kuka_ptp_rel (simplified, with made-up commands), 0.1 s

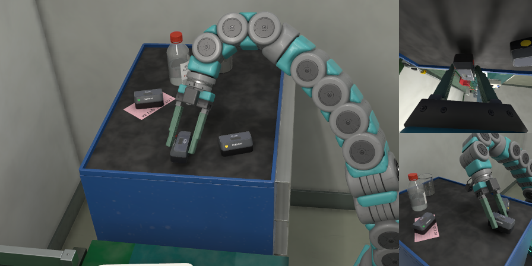R joints -22 7 12 9 20 38 -82, 534 205 888, -4 65 -76, -98 -17 -10, 47. Torso joints 196. Camera -107 965 1686, 48 -63 -61, -82 -56 -7

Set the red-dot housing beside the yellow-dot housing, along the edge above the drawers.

PTP_REL {A1 -0.04, A2 0.04, A3 -0.02, A4 -0.10, A5 0.10, A6 0.09, A7 0.15}
GRIP(33.3)
